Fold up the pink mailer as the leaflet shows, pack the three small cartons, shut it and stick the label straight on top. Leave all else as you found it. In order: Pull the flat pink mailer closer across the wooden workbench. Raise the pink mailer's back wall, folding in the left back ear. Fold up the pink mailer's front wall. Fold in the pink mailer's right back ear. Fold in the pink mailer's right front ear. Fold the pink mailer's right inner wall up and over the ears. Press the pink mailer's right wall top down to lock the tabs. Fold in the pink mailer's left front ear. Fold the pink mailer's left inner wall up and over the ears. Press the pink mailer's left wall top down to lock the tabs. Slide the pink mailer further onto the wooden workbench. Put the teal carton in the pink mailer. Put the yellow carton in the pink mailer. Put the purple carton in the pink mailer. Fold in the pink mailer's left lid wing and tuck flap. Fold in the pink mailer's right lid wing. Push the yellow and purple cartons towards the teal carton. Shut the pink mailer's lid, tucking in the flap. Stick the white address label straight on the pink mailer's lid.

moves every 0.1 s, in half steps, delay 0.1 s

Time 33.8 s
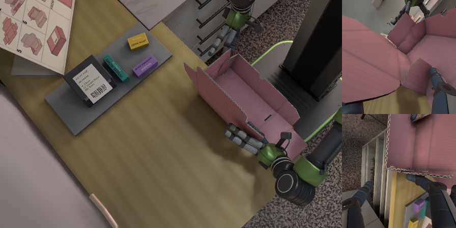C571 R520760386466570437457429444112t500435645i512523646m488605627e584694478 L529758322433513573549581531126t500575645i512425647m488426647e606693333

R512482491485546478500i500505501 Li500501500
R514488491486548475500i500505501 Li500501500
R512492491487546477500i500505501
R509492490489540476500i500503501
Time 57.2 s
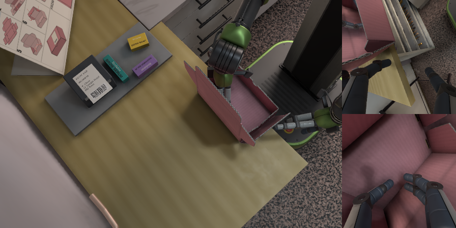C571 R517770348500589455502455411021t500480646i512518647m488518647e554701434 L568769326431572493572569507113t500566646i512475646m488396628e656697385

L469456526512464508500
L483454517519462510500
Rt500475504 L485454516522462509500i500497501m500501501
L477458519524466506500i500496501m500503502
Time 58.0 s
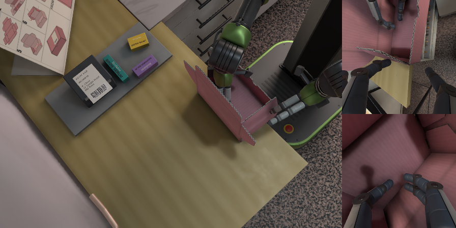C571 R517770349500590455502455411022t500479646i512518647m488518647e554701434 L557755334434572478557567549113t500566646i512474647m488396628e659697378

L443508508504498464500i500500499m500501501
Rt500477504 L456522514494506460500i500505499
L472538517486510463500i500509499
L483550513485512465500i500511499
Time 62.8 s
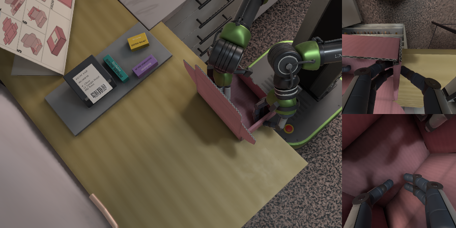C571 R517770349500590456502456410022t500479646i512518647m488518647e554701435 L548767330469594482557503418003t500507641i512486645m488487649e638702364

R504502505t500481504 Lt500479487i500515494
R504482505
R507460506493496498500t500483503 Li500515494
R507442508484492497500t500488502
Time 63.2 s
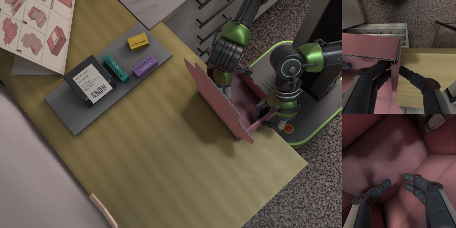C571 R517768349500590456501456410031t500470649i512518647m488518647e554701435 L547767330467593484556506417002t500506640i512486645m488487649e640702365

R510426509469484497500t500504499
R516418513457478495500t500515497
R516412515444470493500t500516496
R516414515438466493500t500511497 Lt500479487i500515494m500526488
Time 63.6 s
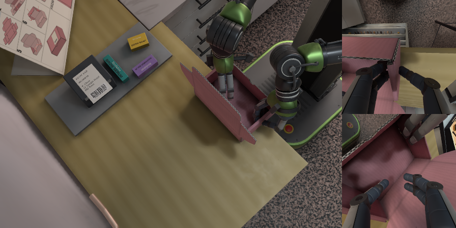C571 R518757350506582443507443418032t500469648i512518647m488518647e558702443 L547767330467593484556506418002t500506640i512485645m488487649e640702365

R511438513453474494500
R507468506
Rt500501500
R502498499498500501500
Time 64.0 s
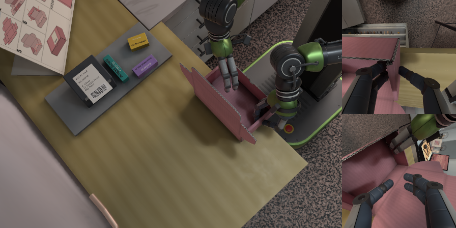C571 R521745352520562424516422440021t500480646i512518647m488518647e564702452 L547767330467593484556506418002t500505640i512485645m488487649e640702365

R503500501 Lt500479486i500515495m500525489
hold
hold
hold
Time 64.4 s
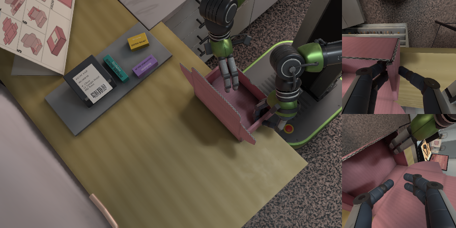C571 R521745352520562424516421441021t500480646i512518647m488518647e564702453 L547767330467593484556506418002t500505640i512484646m488486650e640702365

hold
R503502501 L503500501t500478485
hold
L503500503
hold
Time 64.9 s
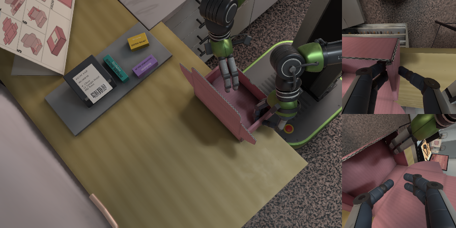C571 R521745352520562424516421441021t500480646i512518647m488518647e564702453 L547767330467593485556506418002t500505639i512484646m488486650e640702365

hold
hold
R499474496462486484500t500492500i500508500m500509500 L500502500499498498500t500483490i500511497m500520492
R497450491425474470500t500484500i500517500m500517500 L500504500497496499500t500489494i500506499m500515495
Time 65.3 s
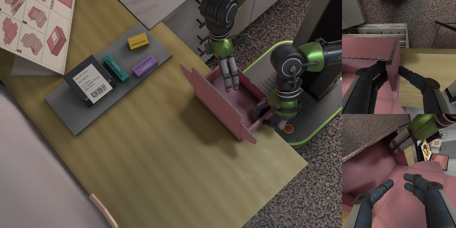C571 R521745352520562424516421441021t500480646i512518647m488518647e564702453 L547767330467593484556506418002t500505639i512484646m488486650e640702365

R493444488406468465500t500477500i500524500m500524500 L501506502497496499500t500493496i500504499m500513495
R497454480409472468500t500474500i500527500m500527500 L501506504497496499500t500495498i500503499m500512495
R505470468424478473500t500473500i500528500m500528500 L501506502497496499500t500497500i500502500m500512496
R518482457438482478500t500476500i500528500m500525500 L503508501497496499500t500499501m500511497
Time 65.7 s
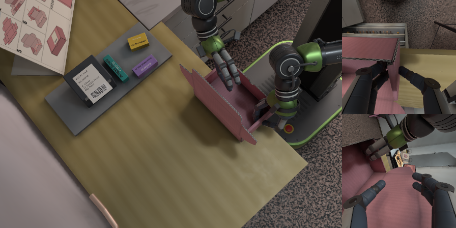C571 R521736349542515410505401486066t500458646i512541647m488541647e565702451 L547768330468593483558505419004t500506640i512483646m488486650e639702364

R536492442460488485500t500477499i500521500m500524499 L503508501497496499500t500500501i500501500m500510497
R553500431478494493500i500514499m500516499 L502510499499496498500t500500501
R567512422490498497500t500491499i500508499 L502512499499496496500t500501501
R569522421t500496500 L502514499499496496500
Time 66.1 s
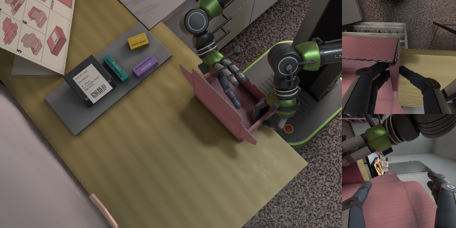C571 R525733341549485414495401514121t500431646i512569647m488569647e559702446 L547768330469593481560504420005t500507641i512483646m488486650e639702364

R551530443 Lm500509497
R527536471
R510536492 L504510499i500501499m500509497
R503534501
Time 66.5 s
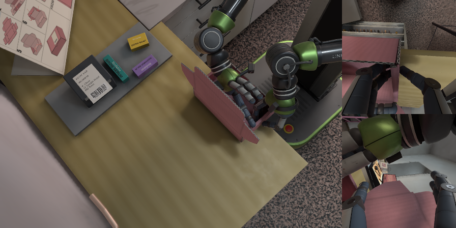C571 R536738329550482415494402517126t500425646i512574646m488574647e557702443 L547768330470593480561503421006t500508642i512484646m488487649e637702364

R502532506 Lt500500501i500503499m500507498
R503532507t500495498 Lt500500501i500503499
R505524507t500490496
Rt500485494
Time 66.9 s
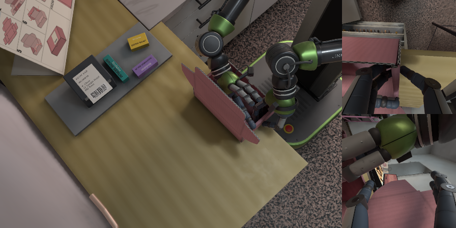C571 R535743329549481415494402518121t500436650i512574646m488574647e556702442 L547769330470593480561503421006t500509642i512485645m488487649e637702364

Rt500480492
Rt500477490
Rt500474489
Rt500472488
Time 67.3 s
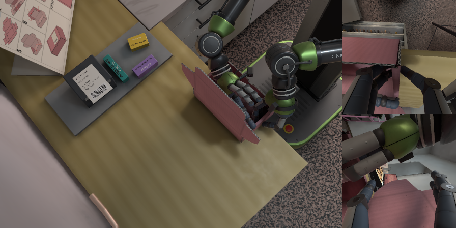C571 R535743329549481415494402519119t500438650i512574646m488574647e556702441 L547769330470593480561503421006t500509643i512485645m488488649e637702364

Rt500471487
Rt500470485
Rt500468484
R505514502t500467482 Lt500495498i500503499
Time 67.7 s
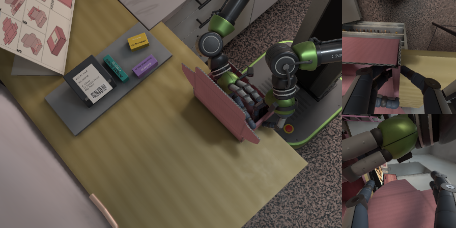C571 R535743329549480415494402519122t500436649i512574646m488574647e556702441 L547769330470593480561503421006t500510643i512485645m488488649e637702364

R506500498506496500500t500466481 L504506499500498500500t500486493i500508497m500511497
R504482494507492502500t500465480 Lt500477486i500516493m500519493
R498460505t500466481 L504504499t500476484i500518492m500521491
R489448523t500471482 L504504499501498497500t500476484i500518492m500522491
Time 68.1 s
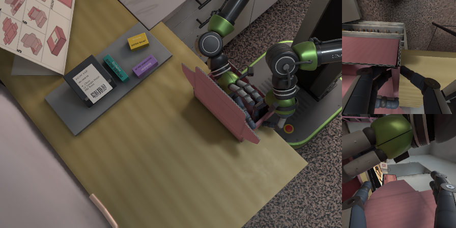C571 R536740328551481416494402519126t500427646i512574646m488574647e556702441 L547769330470593479562503421003t500507642i512486645m488487649e637702364

R474458550512500504500 L504502499
R463472572521504509500t500492494 L504502500499496498500
R455482581539508520500t500517511
R456490583559514527500t500523515 L503500501
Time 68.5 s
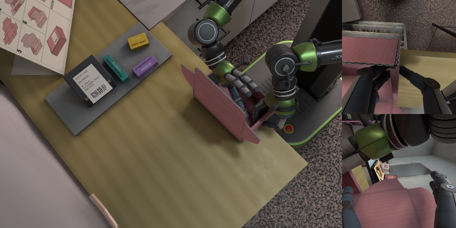C571 R532733335552488415496401512126t500400630i512574646m488574647e559702446 L547769330470593480563503422003t500506641i512486645m488487649e637702364

R454500577576518533500t500520512
R451508574582522538500t500511506 Lt500476484m500521492
R447516569577522535500 L502500499499498498500
R446522567567518531500
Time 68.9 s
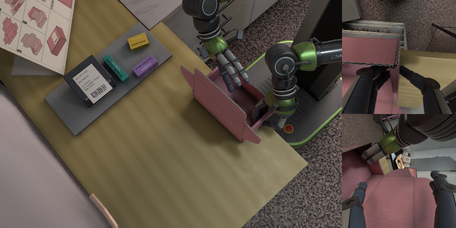C571 R523734349542532415513405471126t500423645i512574646m488574647e564702451 L547769330471593479563503423003t500506641i512486645m488487649e637702364

R448534562546512521500
R453548556528506513500
R466562540 Lt500476483m500520493
R483568523
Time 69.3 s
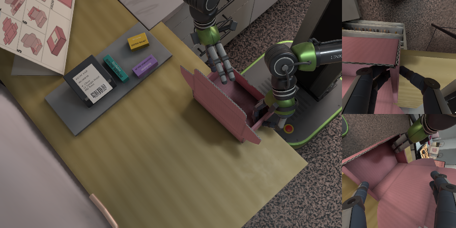C571 R513741360528563427522422442126t500425646i512574646m488574647e563702450 L547769330471593479564503423003t500506641i512486645m488487649e637702364

R504550500 L503498501
R517526483 L502498499
R514506480 L496500495t500475482m500519493
R500500483 L488500490
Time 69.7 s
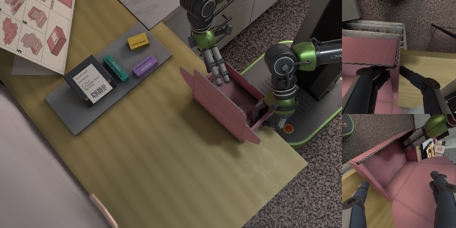C571 R512750362527564428523423440126t500425646i512574646m488574647e564702450 L547769330471593479564503423003t500506641i512486645m488487649e637702364

R485498482 L474500482500500500500
R472500476 L461498474
R460500468t500503501 L449498466
R449500461 L440498458500502500500
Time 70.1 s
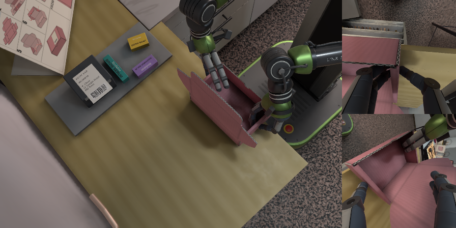C571 R510750358527565429523424440126t500423645i512574646m488574647e561702448 L544769327471593479564503423003t500506641i512486645m488487649e633702364

R438500455 L435500456t500474481m500518494
R436500453t500504502 L436498455
R453498466t500504502 L457498469
hold
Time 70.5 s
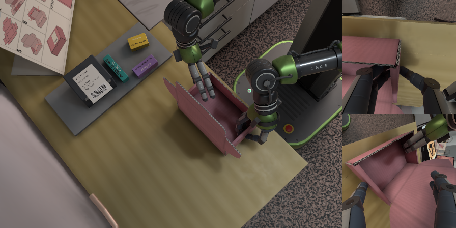C571 R499750351527565429523424440126t500423645i512574646m488574647e552701439 L533769319470593480563503422003t500506641i512486645m488487650e622701361

R496498495498502501500t500504502 L496498500497502499500
L501498504
Lt500474480
R500496504i500499500m500499500 Lt500479486i500514494m500513496
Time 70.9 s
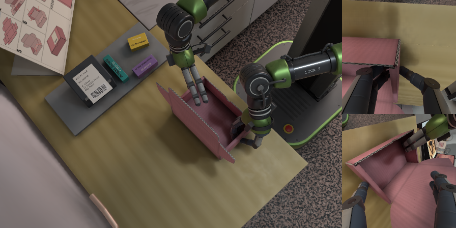C571 R496750349526565429523424440126t500424645i512574646m488574647e549701437 L530769317470593479562503422003t500506641i512486645m488487650e619701361

R481486529t500503501 L498498501t500493496i500505498m500505499
R460472558 L498496501t500501500i500499500m500499500
R443470577t500501500 Lt500502500i500498500m500498500
R434478582501500502500t500499499 L501490504t500503500i500497500m500497500
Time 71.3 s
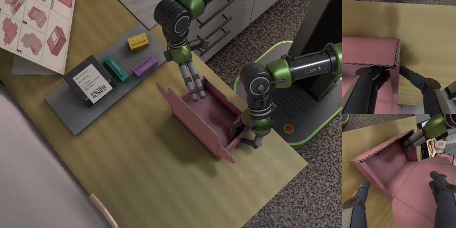C571 R493748353526564428523424440126t500427646i512573647m488573647e549701438 L530769317470593480562503422005t500508641i512484645m488486650e619701361

R426490577507498506500t500498499 L503462501t500503500i500496500m500496500
R419496569511498513500 L506428498t500516503i500488501m500484498
R411500559518496521500 L515406484503496501500t500525504i500480501m500479497
R404504553523494528500 L531406463506492500500t500524503i500481501m500481497
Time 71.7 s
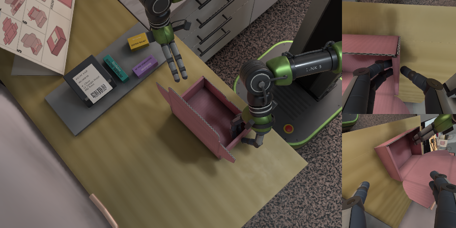C571 R480745367525567430526426438126t500426646i512573647m488573647e545700438 L530763317471593479562502422017t500514642i512479646m488480649e619701361

R396510543531492538500 L564418419516482498500i500489500
R390516537536490544500 L589430384525474499500t500507500i500497500m500495499
R383522529543488552500 L588448380532468501500m500499500
R374528523548488559500 L566466401536468504500
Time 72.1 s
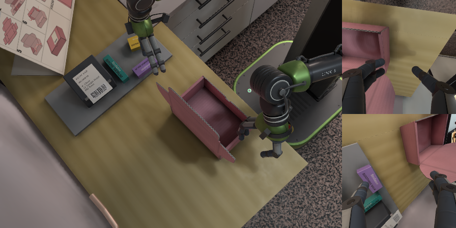C571 R461748375513581443542444429126t500425646i512573647m488573647e537698435 L539748305473595485569509428058t500537645i512462647m488462647e622701359

R366540518552488566500 L531480435534472506500
R369546510552486566500 L505490462534474506500t500501501
R410532504537488548500 L488494479533478509500
R457514499 L480494482535478513500
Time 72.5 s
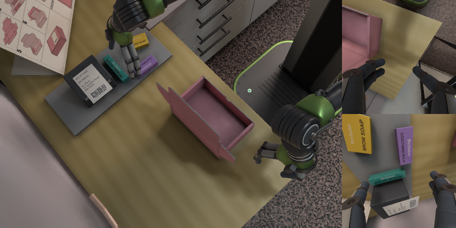C571 R436755380483594471561487422126t500425646i512573647m488573647e530695428 L547743292470596501580525446059t500538645i512463647m488462647e617700352

L480494482536478516500
R503498501501500504500 L479496482537478518500
L476496481538478522500
L471498481541480525500
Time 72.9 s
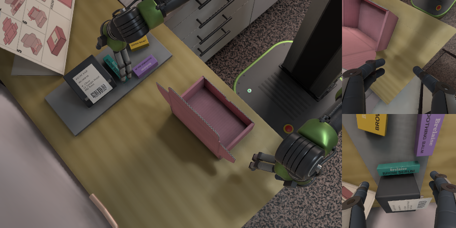C571 R430757380474594478565499424126t500425646i512573647m488573647e528694426 L543742289463591515583540462059t500539646i512463647m488462647e612698344

L467498480543480529500
L463500482543480531500
L458502486545478535500
L455502489546478536500
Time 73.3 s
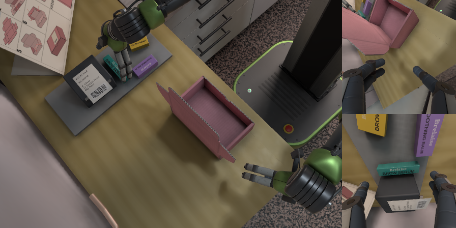C571 R430757380474594478565500424126t500425646i512573647m488573647e529694426 L536742285444576533577562489059t500539646i512463647m488462647e609695336

L452500490545478541500
L446500492546480545500
L440504494548480548500
L437504498545482547500
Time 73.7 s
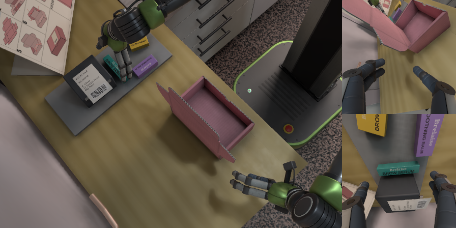C571 R431757380474594478565500424126t500425646i512573647m488573647e529694426 L527742284423548542560578518059t500539646i512463647m488462647e608691328

L457502499530486534500
hold
hold
hold
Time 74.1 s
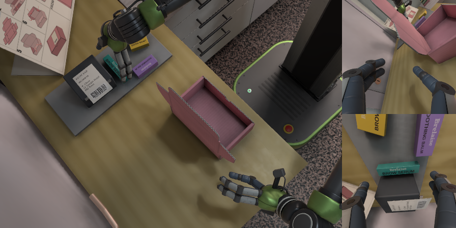C571 R430757380474594478565500424126t500425646i512573647m488573647e529694426 L518742283412521542539583540059t500539646i512463647m488462647e605687321

L501498504
hold
hold
L499498503
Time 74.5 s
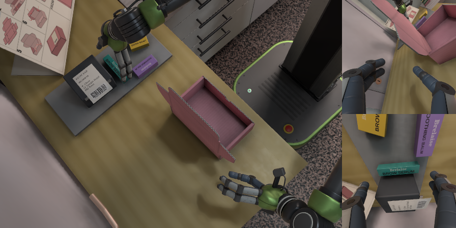C571 R431757380474594478564500424126t500425646i512573647m488573647e529694426 L518742283412521542539583540059t500539646i512463647m488462647e605687321

R500498500
hold
hold
hold
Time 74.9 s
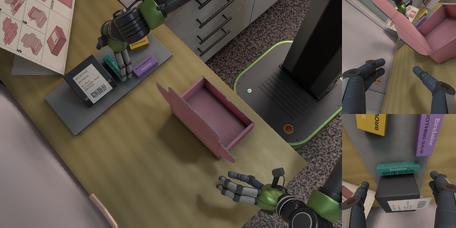C571 R430757380474594478564500424126t500425646i512573647m488573647e528694426 L517742283412521542539583540059t500539646i512463647m488462647e605687321

R503518501t500505500i500495500m500495500 L501498502
R503538501
R503550501t500505500i500495500m500496500
R500548500t500504500i500495500m500496500
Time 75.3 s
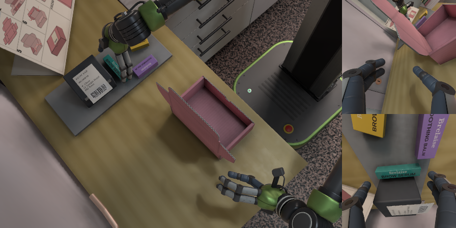C571 R431761380474594478565500424122t500430646i512568647m488568647e528694426 L517742283412521542539583540059t500539646i512463647m488462647e605687321

R501540502t500504500i500495500m500496500
R503530501t500504500i500496500m500496500
R503516503t500504500i500496500m500496500
Rt500504500i500496500m500496500
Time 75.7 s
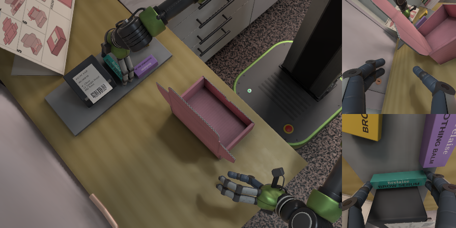C571 R430768380474594478564500424111t500435646i512563647m488563647e526693425 L517742283412521542539583540059t500539646i512463647m488462647e605687321

R503498501t500499500i500499500m500496500
R503492501t500501500m500500499
R503462501t500506502i500497501m500498501
R508432504t500511502i500493501m500496501
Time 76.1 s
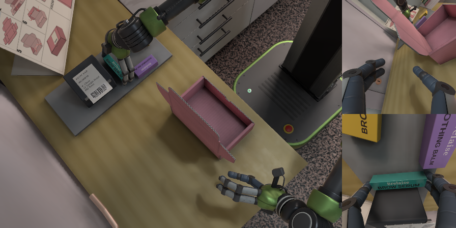C571 R431768380474594478565500424110t500435645i512562647m488562646e527693425 L517742283412521542539583540059t500539646i512463647m488462647e605687321

R543424507m500493502
R590436511500498500500i500491501m500492501
R645454512500496500500
R679464506
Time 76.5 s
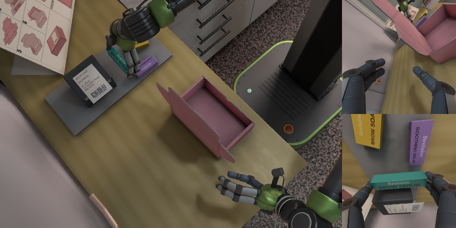C571 R440756381474594478565500424107t500438646i512561647m488561647e534696429 L517742283412521542539583540059t500539646i512463647m488462647e605687321

R682474485500496500500t500508501
R663484461
R631492432
R607498409499498498500
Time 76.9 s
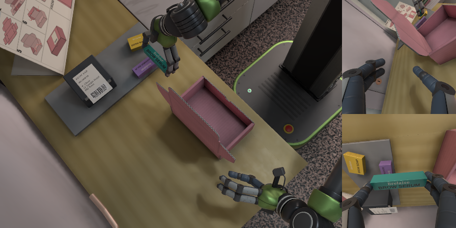C571 R471751377473594477566501425107t500437646i512561647m488561647e554702440 L518742283412521542539583540059t500539646i512463647m488462647e605687321

R594502392
R590502381499498498500
R587500372
R582498359499498498500
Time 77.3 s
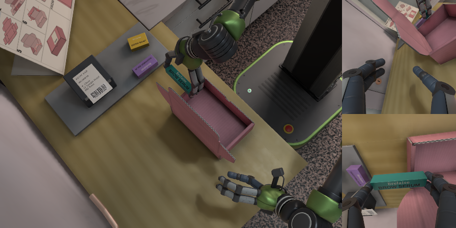C571 R487752358474594477567501426107t500437646i512561647m488561647e554701436 L517742283412521542539583540059t500539646i512463647m488462647e604687321

R572498343
R562498338
R540496385
R520496444
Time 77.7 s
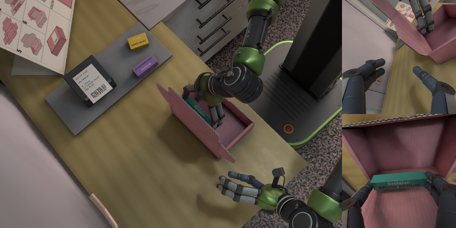C571 R500752330474594477567501426107t500437646i512561647m488561647e551696416 L517742283412521542539583540059t500539646i512463647m488462647e605687321

hold
hold
hold
hold
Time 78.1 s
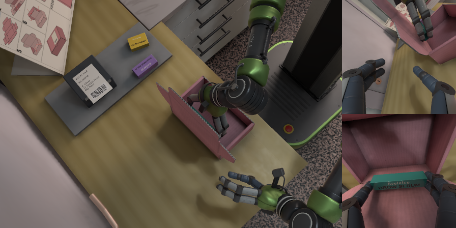C571 R501751326475594477567500426107t500437646i512561647m488561647e550693409 L517742283412521542539583540059t500539646i512463647m488462647e605687321

hold
R498532501500498500500
R497566503
R498588505500498500500
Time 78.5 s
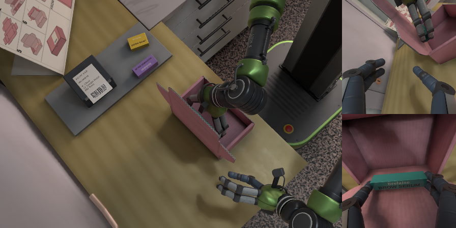C571 R501754326475594477568500426107t500437646i512561647m488561647e550693409 L517742283412521542539583540059t500539646i512463647m488462647e605687321

R498586505
R500568504
R501548504
R501524502
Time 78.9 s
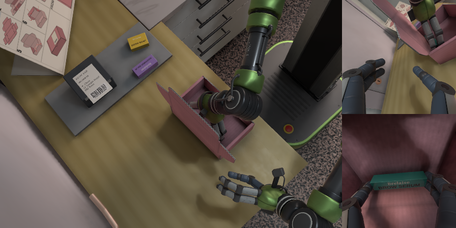C571 R500768326475594477568500427107t500437646i512561647m488561647e549692407 L517742283412521542539583540059t500539646i512463647m488462647e605687321

hold
hold
hold
R500500504t500504501i500496501m500497501
